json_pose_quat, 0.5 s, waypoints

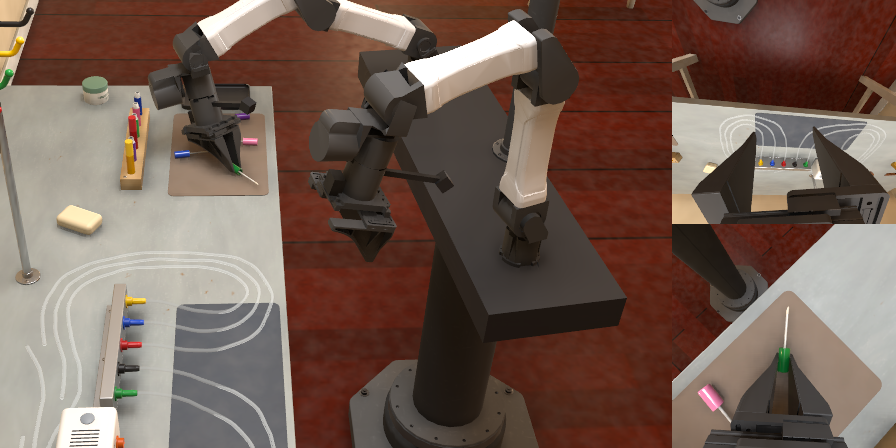R 493 -118 17, -20 33 -92, 85 53 1, 14. L 361 360 198, 28 2 -96, -8 100 0, 75. Camera 713 1489 1163, -21 -76 -62, -97 22 5
{"right": {"position": [0.493, -0.118, 0.017], "rotation": [0.172, -0.476, -0.857, -0.099], "gripper": 0.014}, "left": {"position": [0.361, 0.360, 0.198], "rotation": [0.140, -0.041, 0.989, 0.006], "gripper": 0.075}}

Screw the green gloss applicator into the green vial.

{"right": {"position": [0.513, -0.125, 0.059], "rotation": [0.104, -0.410, -0.893, -0.152], "gripper": 0.012}, "left": {"position": [0.361, 0.361, 0.197], "rotation": [0.140, -0.042, 0.989, 0.006]}}
